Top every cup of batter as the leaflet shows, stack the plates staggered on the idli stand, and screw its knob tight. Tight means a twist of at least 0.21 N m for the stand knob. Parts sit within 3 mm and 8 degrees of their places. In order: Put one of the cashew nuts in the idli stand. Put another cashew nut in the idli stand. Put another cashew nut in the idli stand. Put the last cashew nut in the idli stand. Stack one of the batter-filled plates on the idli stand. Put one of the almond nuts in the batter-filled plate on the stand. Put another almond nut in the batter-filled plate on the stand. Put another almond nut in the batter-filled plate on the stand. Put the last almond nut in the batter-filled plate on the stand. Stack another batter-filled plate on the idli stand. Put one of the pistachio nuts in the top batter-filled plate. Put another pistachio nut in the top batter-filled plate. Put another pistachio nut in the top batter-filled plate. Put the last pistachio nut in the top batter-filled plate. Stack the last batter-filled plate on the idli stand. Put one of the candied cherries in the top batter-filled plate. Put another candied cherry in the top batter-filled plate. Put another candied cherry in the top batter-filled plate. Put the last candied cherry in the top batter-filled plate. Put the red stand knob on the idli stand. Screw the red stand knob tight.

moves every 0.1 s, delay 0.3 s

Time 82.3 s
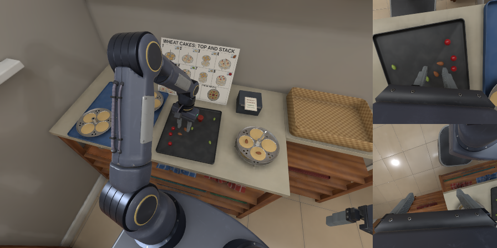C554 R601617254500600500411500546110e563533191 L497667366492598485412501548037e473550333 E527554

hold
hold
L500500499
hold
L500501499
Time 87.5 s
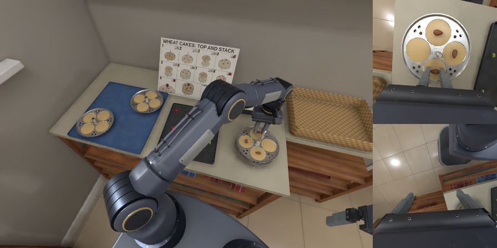C554 R601617254500600500411500546110e562533191 L583662355496598483402500520023e524577325 E527554

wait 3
L498503499
L498506500
L498508500500501500500
L498507500500501500510
hold
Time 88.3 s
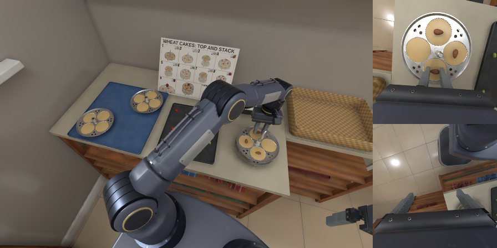C554 R601617254500600500411500546110e562533191 L583663355497598483402500520023e524577325 E527554

L499501499
hold
hold
hold
hold
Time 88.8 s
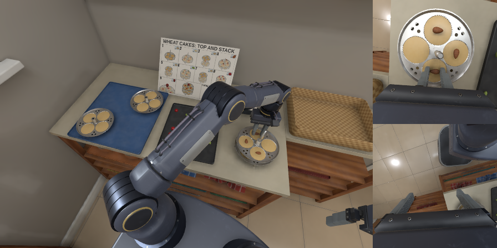C554 R601617254500600500411500546110e562533191 L583666355496598483402500521033e524579325 E527554

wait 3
L497494504
L493488509500502500503
L479484516500507500500
L462484519500514500500
L445487519500521500500
L436493515500525500500
L431498513500528500500
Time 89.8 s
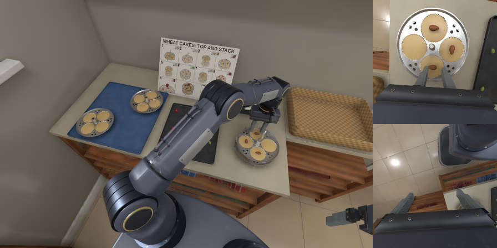C554 R601617254500600500411500546110e562533191 L580662359495598483403500524033e522577327 E527554

L429502512500530500500
L430505510500529500500
L429507509500529500500
L431508507500528501500
L434509506500527501500
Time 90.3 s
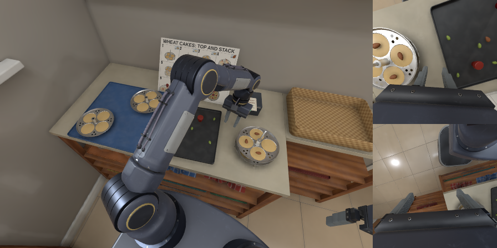C554 R601617254500600500411500546110e562533191 L549659367489599487423500564036e503562332 E527554

L440510505500523500500
L448510504500519500500
L462509502500512500500
L472507501501508501500
L482505500501504501500
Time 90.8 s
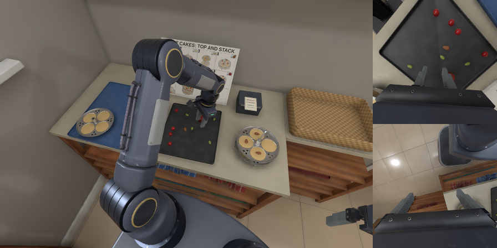C554 R601617254500600500411500546110e562533191 L514664372484599493462500592036e483553334 E527554

L488504500
L493504501500500500500
L496503500
hold
hold
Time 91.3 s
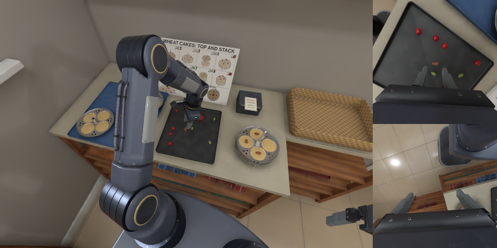C554 R601617254500600500411500546110e562533191 L501668373483598496475500597036e476552335 E527554

hold
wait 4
L499506499
L498512499
L497519498e501511510
L496521498
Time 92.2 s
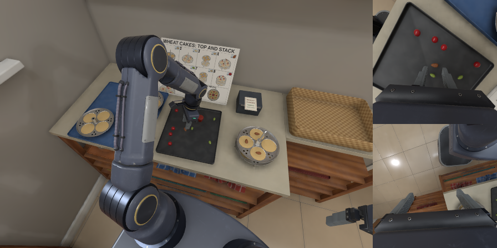C554 R601617254500600500411500546110e562533191 L500669373483598496474500597036e476553335 E527554

L496518498
L498513499
hold
L500502499
hold
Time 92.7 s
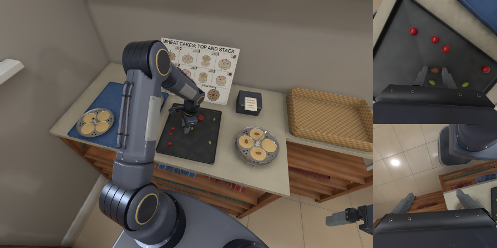C554 R601618254500600500411500546110e563533191 L499678372483598496474500597036e477558339 E527554

L500499499500500500484
hold
hold
hold
hold
hold
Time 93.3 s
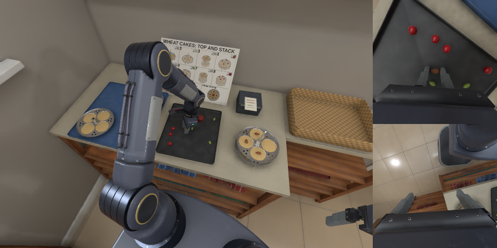C554 R601618254500600500411500546110e562533191 L499679372483598496474500597024e478559340 E527554

L499500500500500500495
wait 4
L500492499
L502482498
L510467496500501500500
L518456493500502500500
L531450489500504500500
L541448486500506500500
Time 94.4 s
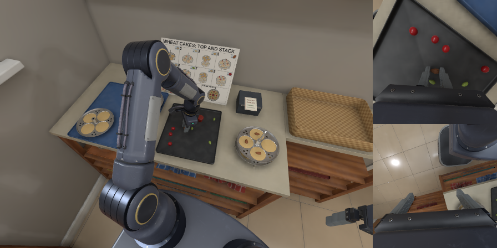C554 R601618254500600500411500546110e563533191 L499676372483598496474500597023e477557338 E527554

L549452483500508500500
L553457482500509500500
L557463481500510500500
L560467480499511500500
L563471479500512500500
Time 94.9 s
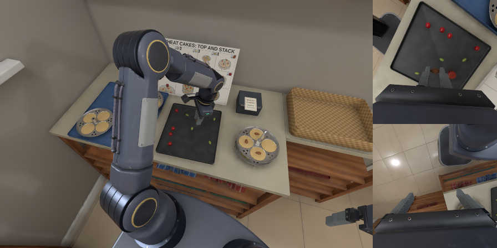C554 R601618254500600500411500546110e563533191 L516652367483599498482499598023e479546328 E527554

L563475479500513500500
L565480478500513500500
L566485478500512500500
L567494478500511499500
L564503479500509499500
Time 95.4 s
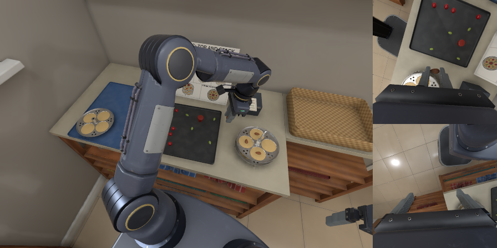C554 R601618254500600500411500546110e562533191 L547636357482598501502500600023e493547323 E527554

L560517480
L553530483501502500500
L538543488
L524551492
L510547497
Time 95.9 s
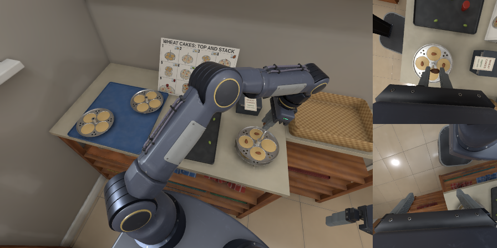C554 R601618254500600500411500546110e562533191 L580635345483598503519500598023e518561318 E527554

L503537499
L500524500
L499516500500500499500
L499509500
L499506500
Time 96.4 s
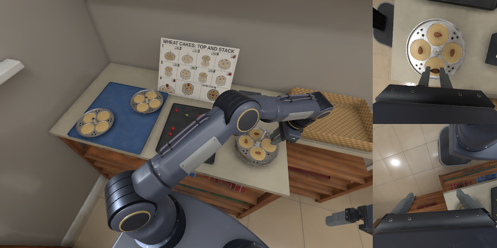C554 R601618254500600500411500546110e562533191 L592657341482598504520500598023e531578316 E527554

L499503500
hold
hold
hold
hold
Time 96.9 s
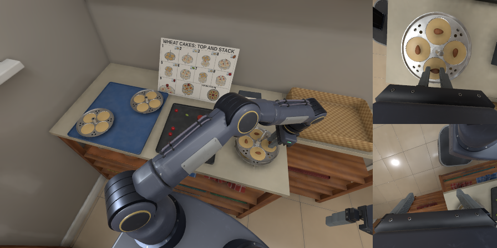C554 R601618254500600500411500546110e562533191 L592663342483598504520500598023e531580317 E527554

L498499499
hold
hold
L498499500
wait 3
L499499499
hold
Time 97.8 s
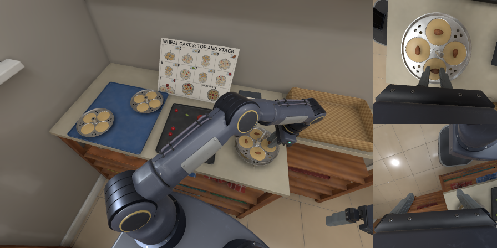C554 R601618254500600500411500546110e562533191 L592663342483598504520500598023e531580317 E527554

hold
L499502500
L500506500
L500508500
L500506500500500500510
L499503500
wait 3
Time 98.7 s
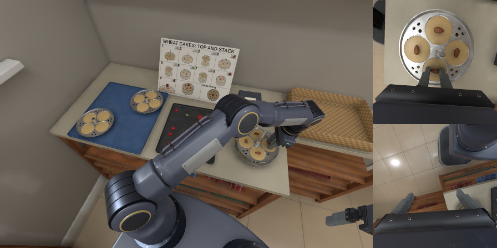C554 R601618254500600500411500546110e562533191 L592665342483598504520500598023e532582317 E527554

hold
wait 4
L499493499
L499484499500500500507
L499468500
L496456501
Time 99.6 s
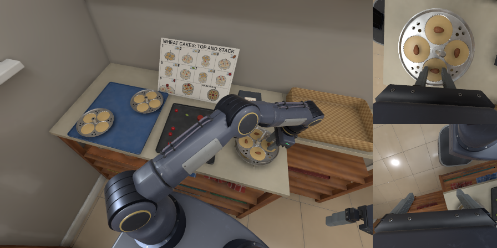C554 R601618254500600500411500546110e562533191 L592666342483598504520500598033e532582317 E527554

L489445505
L478444510
L465449518500500499500
L454461523
L446471527499501499500
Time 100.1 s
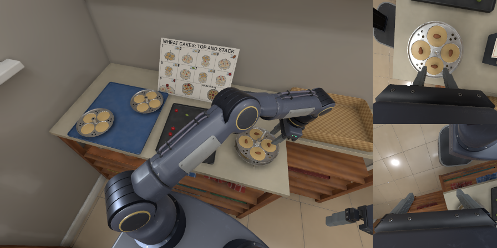C554 R601618254500600500411500546110e562533191 L591649342483598504520500598040e528574316 E527554

L443479529499501498500
L441486530499501497500
L439490530500501497500
L438494531500502498500
L439496531499502498500
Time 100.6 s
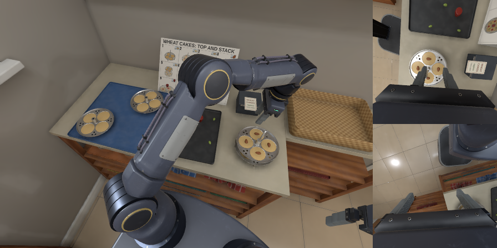C554 R601618254500600500411500546110e562533191 L569630355485599503521500598040e507554322 E527554

L440499531499501498500
L439501531499501497500
L439503530
L440504530500501498500
L440505530500501498500
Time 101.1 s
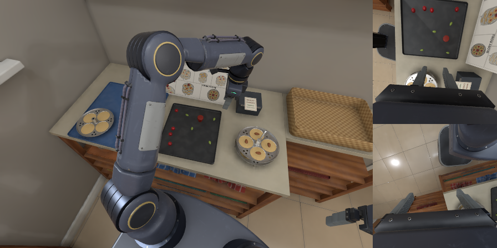C554 R601618254500600500411500546110e562533191 L538627371490600502523500597040e483546326 E527554

L440507531499501497500
L440509530
L440511531500501498500
L441512530500501498500
L440514530
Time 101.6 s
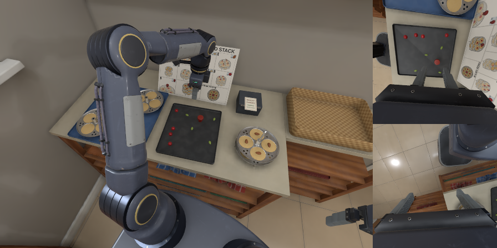C554 R601618254500600500411500546110e563533191 L508630387495600501525500597040e466545328 E527554

L441516530500501499500
L442519530500501499500
L442522529
L446524527500500499500
L450527525
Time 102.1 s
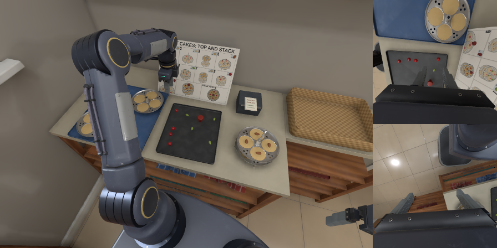C554 R601618254500600500411500546110e563533191 L478637403498600500527500596040e455551333 E527554

L457530522501500499500
L468530516
L478527511
L488521506
L494515502
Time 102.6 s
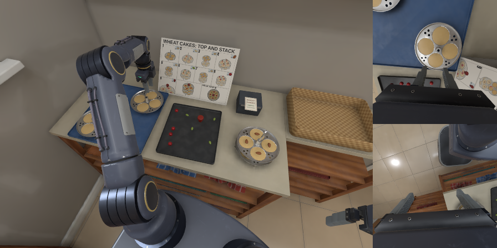C554 R601617254500600500411500546110e563533191 L452650417500600500527500596040e446566343 E527554

L497510500
L499507500
L500504500
hold
hold
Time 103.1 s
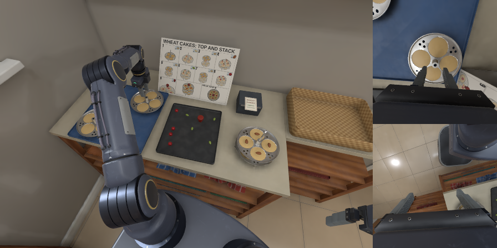C554 R601617254500600500411500546110e563533191 L445661420500600500527500596040e444574347 E527554

hold
hold
hold
L502499499
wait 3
L500505499
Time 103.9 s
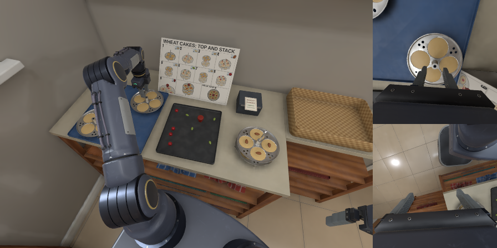C554 R601617254500600500411500546110e563533191 L445662421500600500527500596040e444575347 E527554

L501511499
L501518498
L500520499
L500519498
L500512499
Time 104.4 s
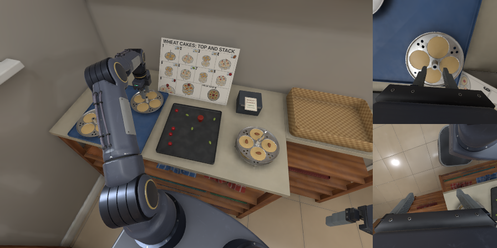C554 R601617254500600500411500546110e563533191 L446666421500600500527500596040e444576348 E527554

L500505499
hold
hold
L500499499500500500471
hold
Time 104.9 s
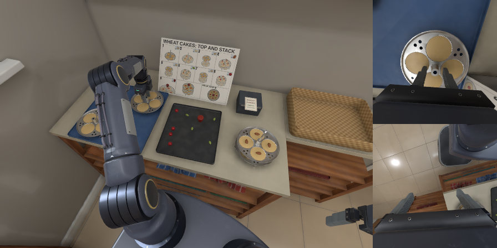C554 R601617254500600500411500546110e563533191 L446673420500600500527500596040e444580349 E527554

hold
hold
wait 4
L504493497
L509485494
L521476488500502500500
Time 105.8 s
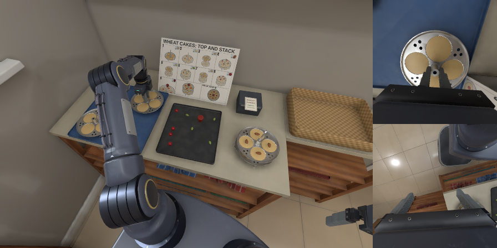C554 R601617254500600500411500546110e563533191 L446673420500600500527500596019e444580350 E527554

L534470481500504500500
L548468474500506500500
L555469469500507500500
L558471466500508500500
L559473466500508500500
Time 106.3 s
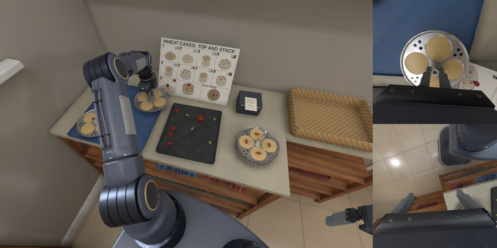C554 R601617254500600500411500546110e563533191 L456664415500600500530500595019e446571346 E527554

L559475466499508500500
L561476466499508500500
L560477466500508500500
L559478466500508500500
L560478466500509499500
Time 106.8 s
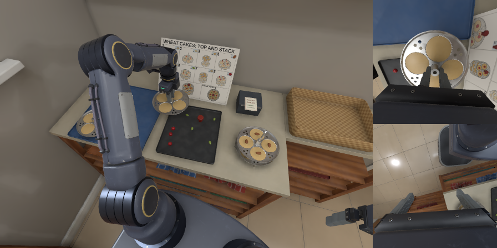C554 R601617254500600500411500546110e563533191 L485650398500600500543500590019e455555337 E527554

L560479466500509499500
L559481466500508500500
L561482465499508500500
L561482466500509500500
L561483466500509500500
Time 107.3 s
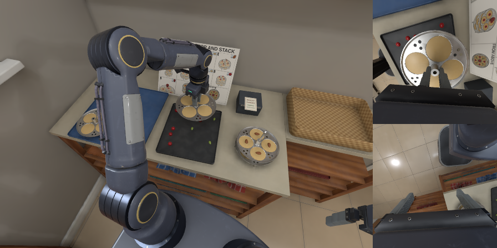C554 R601618254500600500411500546110e563533191 L515640381500600501556499583019e465547330 E527554

L560484465500508500500
L561485465500508499500
L560487466500508499500
L559489466500508500500
L554492469500506500500
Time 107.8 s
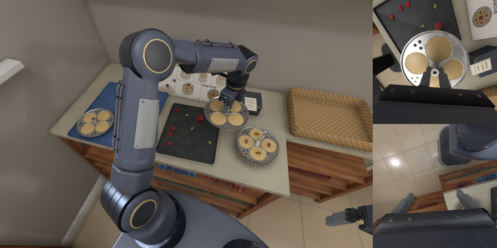C554 R601618254500600500411500546110e562533191 L547632363499600500568500574019e481546327 E527554

L548495472500505499500
L537499478500504499500
L527502484
L515505491
L509505494
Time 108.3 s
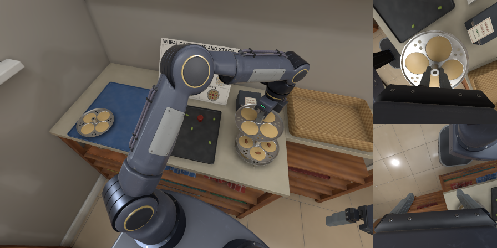C554 R601618254500600500411500546110e562533191 L574628348500600500576500565019e500551324 E527554

L503504498
L500503499
hold
hold
hold
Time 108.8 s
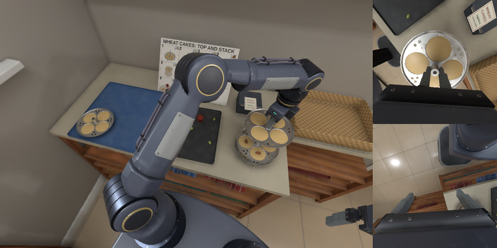C554 R601618254500600500411500546110e562533191 L581631344500600500577500564019e507555322 E527554

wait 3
L497499500
hold
hold
L499498499
hold
L499499499
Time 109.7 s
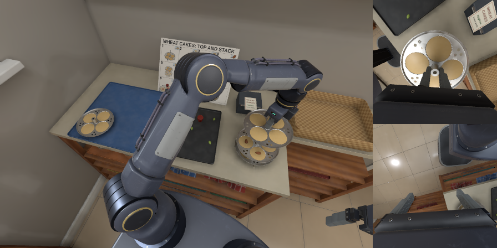C554 R601618254500600500411500546110e562533191 L581631344500600500577500564019e507555322 E527554

L500501499
L500502498
L500503499
L499504499
L499505500
L499505500
L499505500
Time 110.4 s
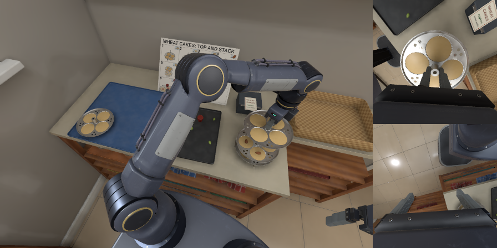C554 R601618254500600500411500546110e562533191 L581632344500600500577500564019e508555322 E527554

L498504499
L498504499
L499502499
L499501500
hold
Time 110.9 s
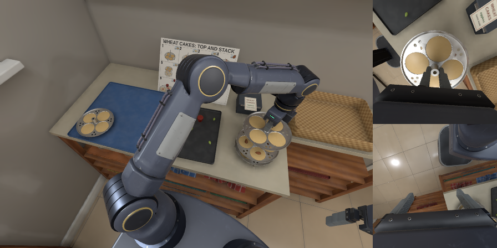C554 R601618254500600500411500546110e562533191 L581636344500600500577500564019e508556323 E527554

hold
L499498499
hold
hold
L499498499
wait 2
L499505499
L499512500
L498523500e503510507
